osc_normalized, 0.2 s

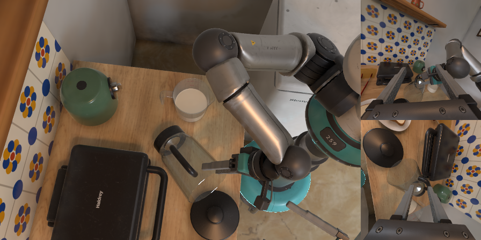R 361 -126 227, 44 -45 -78, 56 -55 62, 36. L 359 52 384, 31 -95 -7, -87 -31 39, 80. Camera 517 -57 1072, -19 -25 -95, -79 61 0

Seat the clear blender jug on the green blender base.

[-0.005, -0.051, -0.032, -0.191, -0.089, -0.017, 0.09, 0.000, 0.000, 0.000, 0.000, 0.000, 0.000, -1.00]
